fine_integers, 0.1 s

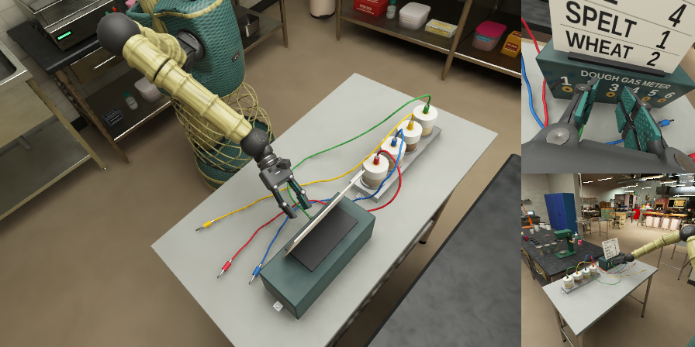R 856 -637 116, 77 -37 -53, -43 -90 1, 39. Camera 1138 -1061 968, -41 45 -79, 85 51 -15
85647,-63671,11570,25069,-5604,13941,3919

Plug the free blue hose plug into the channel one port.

84481,-66146,13203,24489,-7504,12703,3919
